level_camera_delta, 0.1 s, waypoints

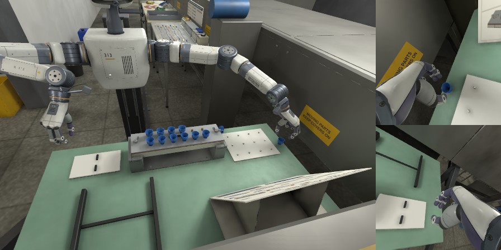R -437 524 510, 0 100 1, -15 1 -99, 26, tips 15 27 125, 24 67 125, 6 68 125, -10 40 66, -21 39 60. L 519 621 678, 0 100 0, -90 0 44, 44, tips 15 -17 124, 23 -76 125, 6 -76 125, -10 -40 66, -21 -39 59. Base. Camera 690, 3 65 76, 100 -5 0

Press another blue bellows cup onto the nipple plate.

R500500500500500500501t500499500i500500500m499500500r500501500l500500500 L500499500500499500501t500500500i500500500r500500500l500500500 B500500501
